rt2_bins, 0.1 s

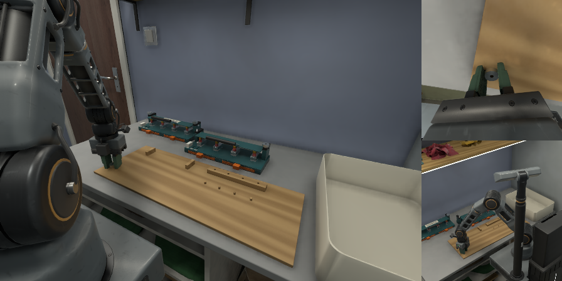R 367 284 23, -1 0 -100, 45 -89 -1, 24. Base. Camera 11 -287 377, 81 42 -41, 46 -89 1

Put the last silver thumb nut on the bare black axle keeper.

0 131 127 138 127 126 148 204 128 128 128
